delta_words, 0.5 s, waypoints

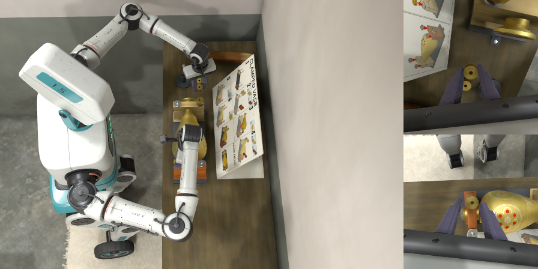R -60 1582 614, -19 98 3, 15 0 99, 42. L 17 1709 1005, 0 100 0, -93 0 -36, 31. Base. Camera 1769, 2 91 41, 100 -2 0

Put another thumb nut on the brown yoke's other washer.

R right 32 up 13 near 101 tipright 2 open 6 L right 2 up 123 near 57 tipaway 0 close 10 B500500500
